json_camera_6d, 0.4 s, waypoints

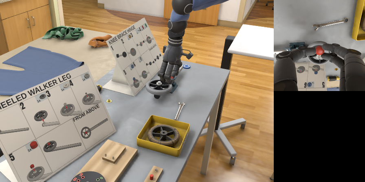R 151 -52 1333, -5 84 54, -56 43 -71, 14, tips 0 -21 158, 15 17 160, -15 16 160. Base. Camera 1585, 1 -86 -51
{"arm": {"position": [0.151, -0.052, 1.333], "rotation": [0.828, 0.338, -0.446, -0.558, 0.430, -0.710], "gripper": 0.014, "thumb": [0.000, -0.021, 0.158], "index": [0.015, 0.017, 0.160], "middle": [-0.015, 0.016, 0.160]}, "base": [0.000, 0.000, 0.000]}

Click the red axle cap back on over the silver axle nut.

{"arm": {"position": [0.105, -0.056, 1.364], "rotation": [0.830, 0.285, -0.479, -0.558, 0.416, -0.718], "gripper": 0.001, "thumb": [0.000, -0.012, 0.154], "index": [0.015, 0.009, 0.157], "middle": [-0.015, 0.008, 0.156]}, "base": [0.000, 0.000, 0.000]}
